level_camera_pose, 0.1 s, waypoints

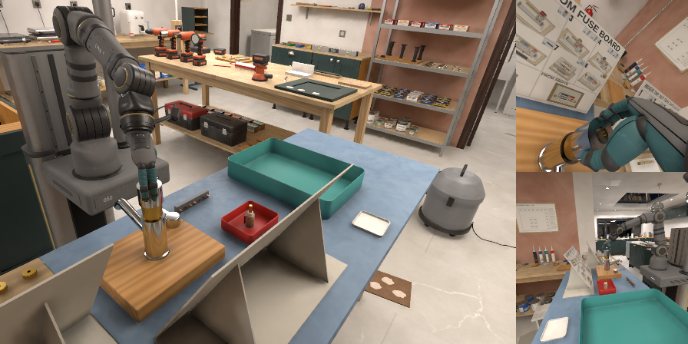R -197 353 560, 0 100 0, 27 0 -96, 41, tips 13 12 104, 21 66 106, 5 66 106. Base. Camera 560, 3 47 88, 100 -6 0
R451588390500600500527500404041t500500500i500500500m500500500 B500500500

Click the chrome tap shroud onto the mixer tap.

R451591390500600500529500404027t502526494i498487498m500487496 B500499500
